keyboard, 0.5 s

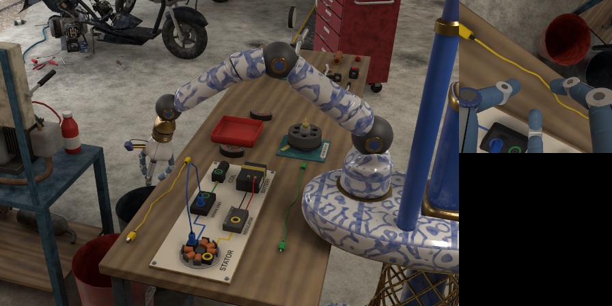R -230 891 1355, -26 96 9, 18 -5 98, 41, tips 0 -28 147, 24 14 147, -25 14 146. Base. Camera 1857, 0 51 86, 100 0 0

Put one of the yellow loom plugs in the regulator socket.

> a22 f29 s77 k33 e3 l4
